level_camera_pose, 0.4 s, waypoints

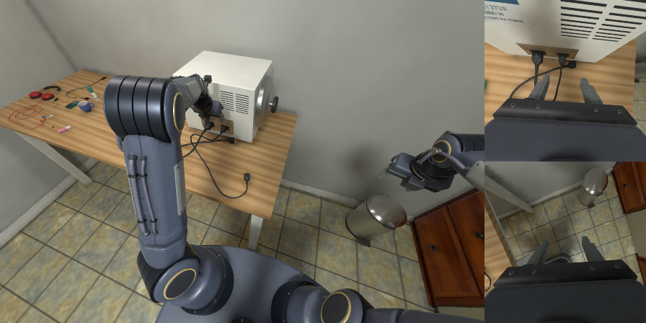R 465 451 285, 22 93 30, 81 0 -59, 66. L -118 474 624, 17 86 48, 94 0 -33, 62. Base. Camera 697, 0 78 63, 100 0 0
R616613321522593530581500441066 L470618406517586548594500467062 B500500500

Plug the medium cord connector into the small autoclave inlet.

R616613321522593530581500442065 L469603395516587547595500467066
